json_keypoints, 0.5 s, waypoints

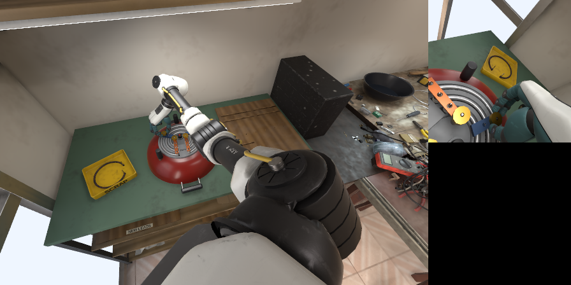R 564 -343 130, 0 0 -100, 37 93 0, 19, tips 15 29 125, 24 62 126, 7 63 125, -10 40 66, -21 39 60. Base. Head -51 51. Camera 41 -64 732, 40 -49 -78, -78 -63 0
{"arm": {"points": [563.8, -342.8, 249.8, 556.5, -360.9, 129.8, 570.9, -325.0, 129.8], "thumb": [14.9, 28.8, 124.7], "index": [23.8, 61.6, 125.8], "middle": [6.6, 63.4, 125.2], "ring": [-9.8, 40.4, 66.0], "little": [-21.5, 38.7, 59.8]}, "base": [0.0, 0.0, 0.000], "head": [-0.890, 0.888]}

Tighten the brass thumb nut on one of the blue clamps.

{"arm": {"points": [563.9, -342.5, 249.9, 555.0, -349.8, 130.0, 572.0, -336.9, 129.9], "thumb": [16.1, 44.3, 119.8], "index": [22.5, 54.1, 123.5], "middle": [5.9, 56.8, 122.6], "ring": [-9.8, 40.4, 60.9], "little": [-20.9, 39.4, 54.9]}, "base": [0.0, 0.2, 0.000]}
